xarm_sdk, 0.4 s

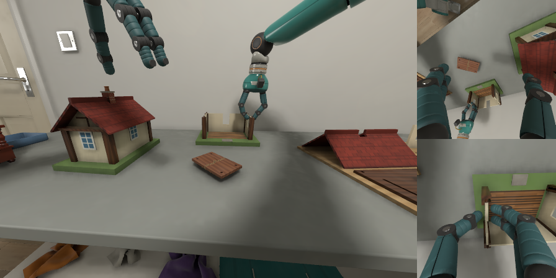R 423 -575 106, 7 0 -100, 75 66 5, 14, tips 0 -16 146, 12 15 147, -12 15 147. L 441 -160 238, 4 -25 -97, 99 17 0, 126, tips 0 75 145, 12 -74 147, -12 -74 147. Base. Head -46 18. Camera 160 -67 187, 66 -68 -31, -72 -70 0
right.set_servo_cartesian([422.8, -575.5, 106.3, 177.2, 2.6, 131.5])
right.set_gripper_position(93)
right.move_thumb(0.0, -15.9, 145.8)
right.move_index(11.5, 15.2, 146.8)
right.move_middle(-11.5, 15.0, 147.2)
left.set_servo_cartesian([440.9, -160.1, 238.1, 179.8, 14.7, 99.6])
left.set_gripper_position(850)
left.move_thumb(0.0, 75.1, 145.4)
left.move_index(11.5, -74.0, 146.6)
left.move_middle(-11.5, -74.0, 146.6)
base.move(0.0, 0.0, 0.0)
head.move(-45.8, 18.0)

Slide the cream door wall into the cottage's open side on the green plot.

right.set_servo_cartesian([415.8, -583.4, 137.5, 177.3, 2.1, 120.4])
right.set_gripper_position(97)
right.move_index(11.5, 14.5, 146.7)
right.move_middle(-11.5, 14.3, 147.2)
left.set_servo_cartesian([440.8, -159.7, 238.5, 179.8, 14.7, 99.5])
base.move(-0.1, -0.1, 0.0)
